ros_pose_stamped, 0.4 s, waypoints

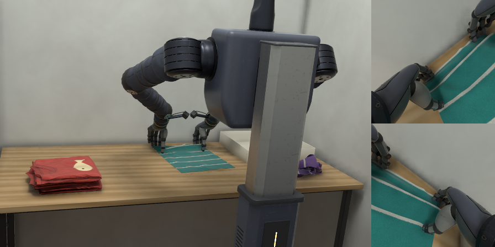R 697 -96 15, 2 4 -100, 100 5 2, 72, tips 15 5 124, 21 89 126, 4 95 125, -13 87 122, -27 89 109. L 685 93 16, 1 -4 -100, -100 6 -2, 75, tips 15 -4 125, 21 -91 126, 4 -97 126, -12 -92 121, -28 -93 108. Base. Camera -1134 630 610, 91 -32 -24, -32 -95 7
right_pose: {position: {x: 0.6975, y: -0.0965, z: 0.0152}, orientation: {x: -0.690, y: -0.723, z: -0.019, w: 0.008}}
right_gripper: {position: 0.0720}
right_thumb: {thumb_x: 0.0150, thumb_y: 0.0048, thumb_z: 0.1244}
right_index: {index_x: 0.0210, index_y: 0.0885, index_z: 0.1255}
right_middle: {middle_x: 0.0040, middle_y: 0.0950, middle_z: 0.1252}
right_ring: {ring_x: -0.0128, ring_y: 0.0875, ring_z: 0.1217}
right_little: {little_x: -0.0273, little_y: 0.0888, little_z: 0.1091}
left_pose: {position: {x: 0.6847, y: 0.0934, z: 0.0158}, orientation: {x: 0.687, y: -0.727, z: 0.018, w: 0.008}}
left_gripper: {position: 0.0750}
left_thumb: {thumb_x: 0.0150, thumb_y: -0.0041, thumb_z: 0.1248}
left_index: {index_x: 0.0209, index_y: -0.0914, index_z: 0.1256}
left_middle: {middle_x: 0.0042, middle_y: -0.0968, middle_z: 0.1256}
left_ring: {ring_x: -0.0124, ring_y: -0.0916, ring_z: 0.1214}
left_little: {little_x: -0.0279, little_y: -0.0933, little_z: 0.1078}
base: {forward: 0.0000, left: 0.0000, turn_left: 0.000}

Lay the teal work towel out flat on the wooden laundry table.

right_pose: {position: {x: 0.6978, y: -0.0965, z: 0.0137}, orientation: {x: -0.690, y: -0.723, z: -0.017, w: 0.011}}
right_gripper: {position: 0.0715}
right_thumb: {thumb_x: 0.0150, thumb_y: 0.0034, thumb_z: 0.1244}
right_index: {index_x: 0.0210, index_y: 0.0897, index_z: 0.1255}
right_middle: {middle_x: 0.0040, middle_y: 0.0945, middle_z: 0.1253}
right_ring: {ring_x: -0.0128, ring_y: 0.0883, ring_z: 0.1222}
right_little: {little_x: -0.0274, little_y: 0.0896, little_z: 0.1089}
left_pose: {position: {x: 0.6854, y: 0.0939, z: 0.0142}, orientation: {x: 0.686, y: -0.727, z: 0.016, w: 0.009}}
left_gripper: {position: 0.0774}
left_thumb: {thumb_x: 0.0151, thumb_y: -0.0011, thumb_z: 0.1250}
left_index: {index_x: 0.0209, index_y: -0.0936, index_z: 0.1259}
left_middle: {middle_x: 0.0041, middle_y: -0.0971, middle_z: 0.1255}
left_ring: {ring_x: -0.0125, ring_y: -0.0918, ring_z: 0.1214}
left_little: {little_x: -0.0279, little_y: -0.0925, little_z: 0.1082}
base: {forward: -0.0001, left: 0.0000, turn_left: 0.000}
